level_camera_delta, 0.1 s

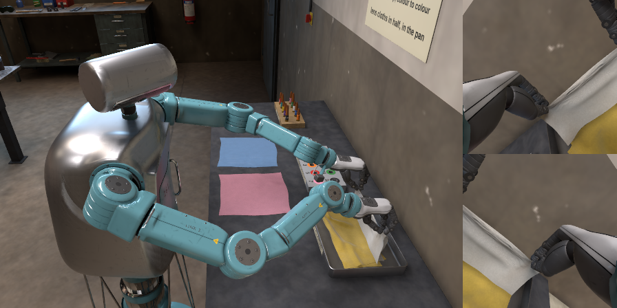R 403 717 755, 42 91 1, 91 -42 2, 0, tips 14 35 124, 21 46 124, 4 48 123. L 396 717 949, 42 91 1, -91 42 -2, 0, tips 14 -38 124, 21 -48 125, 5 -51 124. Base. Camera 846, -1 52 85, 100 3 0

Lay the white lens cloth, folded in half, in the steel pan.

R485511500500500502500t503508498i499495498m500500500 L485511499500500502500t502488496i499506498m500500500 B500500500
